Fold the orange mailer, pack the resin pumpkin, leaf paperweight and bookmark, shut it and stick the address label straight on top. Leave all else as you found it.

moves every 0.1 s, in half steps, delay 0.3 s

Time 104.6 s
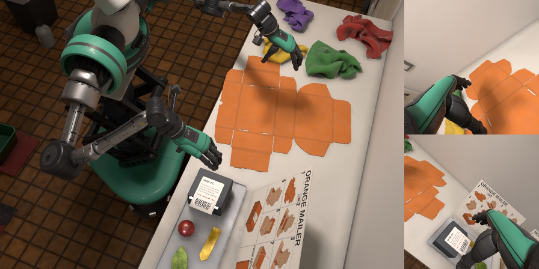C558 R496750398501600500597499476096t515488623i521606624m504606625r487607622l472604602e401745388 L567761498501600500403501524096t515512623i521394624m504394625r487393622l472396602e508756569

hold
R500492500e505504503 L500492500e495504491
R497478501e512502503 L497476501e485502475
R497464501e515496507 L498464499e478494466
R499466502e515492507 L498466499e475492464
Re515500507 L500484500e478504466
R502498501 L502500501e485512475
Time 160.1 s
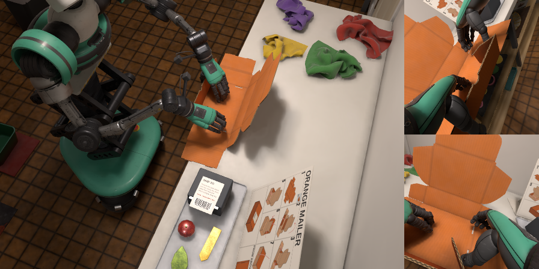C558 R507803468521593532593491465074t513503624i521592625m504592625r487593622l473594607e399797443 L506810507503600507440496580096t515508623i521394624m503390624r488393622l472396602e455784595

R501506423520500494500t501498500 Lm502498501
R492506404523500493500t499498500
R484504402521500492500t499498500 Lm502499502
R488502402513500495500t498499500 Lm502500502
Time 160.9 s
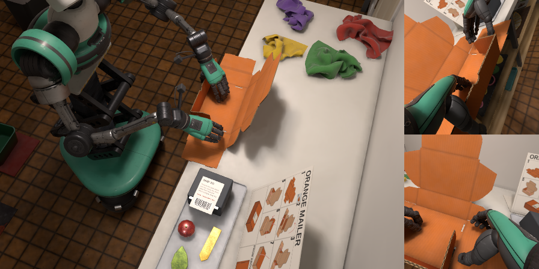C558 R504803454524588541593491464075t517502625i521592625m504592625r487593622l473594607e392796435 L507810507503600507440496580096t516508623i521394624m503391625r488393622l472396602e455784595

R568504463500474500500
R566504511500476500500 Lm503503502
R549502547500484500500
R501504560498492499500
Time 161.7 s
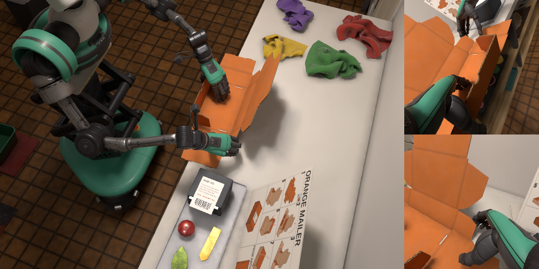C558 R517803443515588546598492483076t515502625i521593625m504592625r487593622l473594607e405787430 L507810506503600507440496580096t516508622i521394624m504392625r488393622l472396602e455784595

R485504575494528504500i500496501 Lt499500500
R513502586487526505500 Lm502505503
R533502586480518506500i501496500
R552500573479508508500 Lm502506503
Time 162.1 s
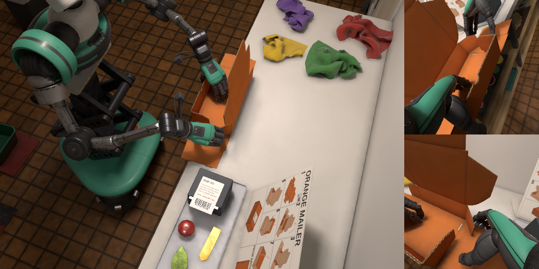C558 R504803453518588543597492477077t515502625i521595625m504592625r487593622l473594607e393794432 L507810506503600507440496580096t516508622i521394624m504392625r488393622l472396602e455784595

R560502556483502508500t502503500i501500500m500499500e571476528
R544502529t502508500i500499500m500498500e549478509
R517504506t501506500 Lm502507503
R487506476508500497500t501501500i500499500
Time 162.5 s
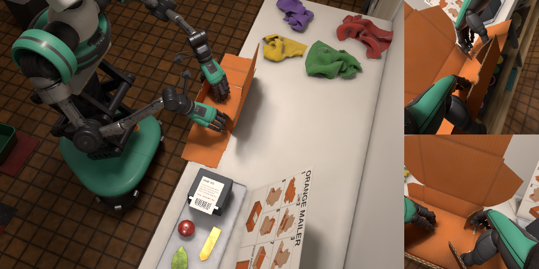C558 R508803469520593530593491464074t513502625i521590626m504592625r487593622l473594607e401796441 L507810506503600507440496580096t516508622i521394624m504392625r488393622l472396602e455784595

R467504452514500493500t500497500i500501500
R460502435516500494500t500496500m500501500
R460498430517500497500i500502500
R465496424515500496500t500497500 Lt499500500m502508502
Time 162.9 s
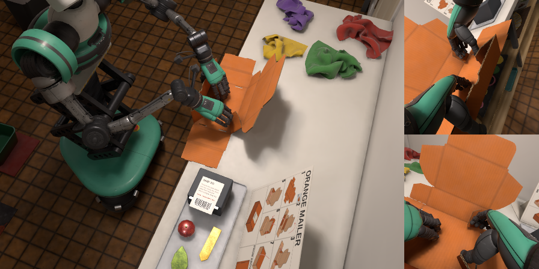C558 R512803471519594528593491465066t515509625i521589626m504591625r487593622l473594607e405793442 L507810506503600507440496580096t516508622i521394624m504392625r488393622l472396602e455784595

R468496426512500497500t500496500i500502500m500501500
R482498450507500499500
Lm502508503
Lm502509503
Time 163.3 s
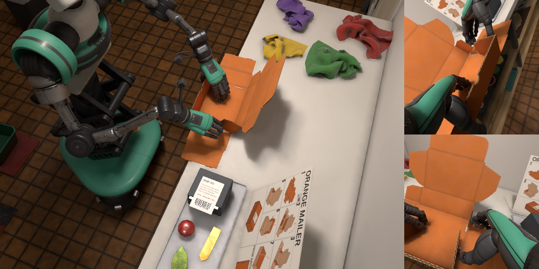C558 R503802458523589538593491464071t515505625i521590626m504591625r487593622l473594607e392795434 L507810506503600507440496580096t516508622i521394624m504392625r488393622l472396602e455784595

hold
hold
hold
R505504498 Lm503510503
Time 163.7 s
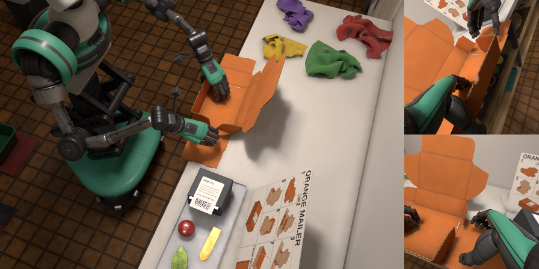C558 R500802452524588541593492464075t515502625i521592626m504592625r487593622l473594607e388795431 L507810506503600507440496580096t516508622i521394624m504392625r488393622l472396602e455784595

R507506499 Lm503510504
hold
Lm502510504
hold
Lm502510503
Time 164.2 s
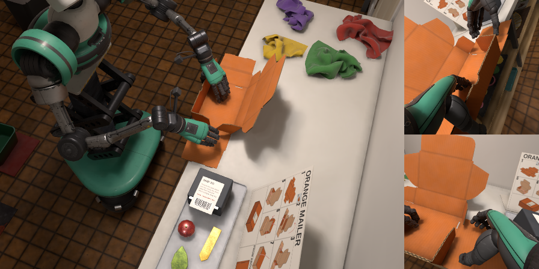C558 R501802452524588541593492464075t515502625i521592626m504592625r487593622l473594607e388795431 L507810506503600507440496580096t516508622i521394624m504392625r488393622l472396602e455784595

hold
hold
hold
Lm502511503
hold
hold
hold
hold
hold
hold
hold
Lm502511502
hold
hold
Lm502512503
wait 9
Lm501513503
Lm501513504
hold
Lm502513504
hold
hold
hold
Lm502513503
hold
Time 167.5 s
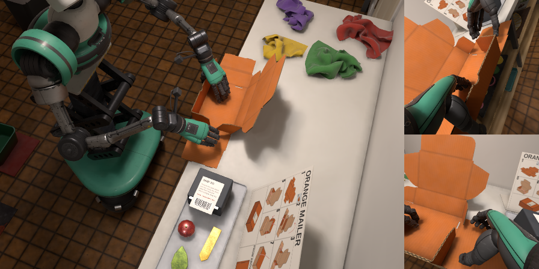C558 R501802452524588541593492463075t515502625i521592626m504592625r487593622l473594607e389795431 L507810506503600507440497580096t515508622i521394624m504393625r488393622l472396602e455784595

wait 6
Lm502513502
hold
hold
Lt500500501
hold
Lt500499500
hold
hold
Lm502513503
hold
hold
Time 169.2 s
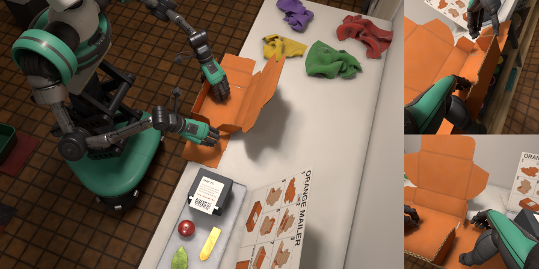C558 R501802452524588541593492464075t515502625i521592626m504592625r487593622l473594607e389795431 L507810506503600507440496580096t516508622i521394624m504393625r488393622l472396602e455784595

hold
Lm503513504
hold
hold
hold
hold
Lm502513503
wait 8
Lt501500500
hold
hold
Lt499500500m501513502
hold
hold
hold
Lm502513503
hold
hold
hold
hold
Lt499499500
Lm502514503
Lm502514504
hold
hold
hold
hold
R492498488494510493500t500496500i500504500m500504500r500504500l500503499
R482494476486522487500t500490500i500510500m500510500r500510500l499507496
R476490471483528483500t501487498i500513498m500514500r500513500l500508496 Lm502513503
